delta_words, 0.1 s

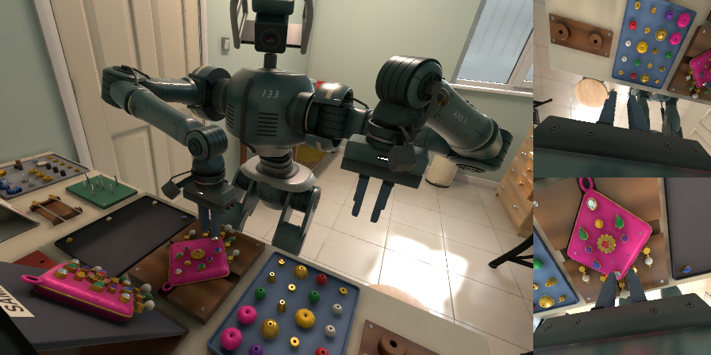R -102 388 473, 0 100 -1, -85 0 52, 21. L 188 240 362, -1 100 1, -89 -1 46, 20. Base. Camera 451, 3 46 89, 100 -7 0

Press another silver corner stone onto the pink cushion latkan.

R left 35 up 7 away 10 cw 10 L right 0 B500500500
